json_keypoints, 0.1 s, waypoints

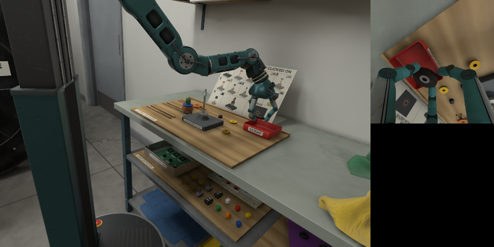R 632 41 90, 5 4 -100, -87 49 -2, 50, tips 0 -38 152, 18 11 148, -34 20 152. Base. Camera 153 -738 398, 20 90 -38, 98 -19 6
{"arm": {"points": [626.3, 36.3, 210.0, 662.1, 23.9, 90.9, 601.6, 58.1, 89.5], "thumb": [0.0, -38.1, 152.2], "index": [18.4, 10.6, 148.0], "middle": [-34.5, 19.9, 152.4]}, "base": [0.0, 0.0, 0.000]}

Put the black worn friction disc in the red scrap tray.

{"arm": {"points": [640.0, 31.1, 194.9, 669.9, 21.3, 75.8, 622.0, 48.5, 74.3], "thumb": [0.0, -26.1, 149.2], "index": [19.5, 10.7, 148.1], "middle": [-16.6, 11.0, 147.5]}}
